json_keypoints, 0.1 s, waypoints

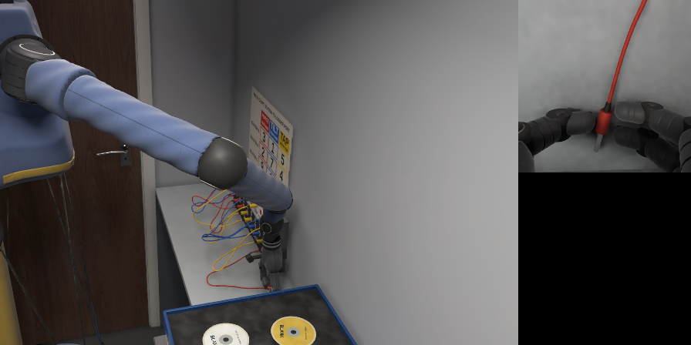R 696 -484 2, 5 -2 -100, 29 96 -1, 19, tips 0 -22 159, 15 20 159, -15 20 160. Base. Camera -64 -1661 1144, 45 77 -45, 88 -48 6
{"arm": {"points": [689.2, -481.1, 122.1, 689.8, -503.0, 2.4, 701.2, -465.3, 2.1], "thumb": [0.0, -21.9, 158.5], "index": [15.2, 19.7, 159.1], "middle": [-15.2, 20.3, 160.3]}, "base": [0.0, 0.0, 0.000]}

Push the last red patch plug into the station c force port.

{"arm": {"points": [689.0, -481.5, 120.6, 691.2, -498.7, 0.9, 699.7, -470.6, 0.6], "thumb": [0.0, -16.5, 158.5], "index": [15.2, 16.2, 160.1], "middle": [-15.2, 15.9, 160.3]}, "base": [0.3, 0.0, 0.000]}
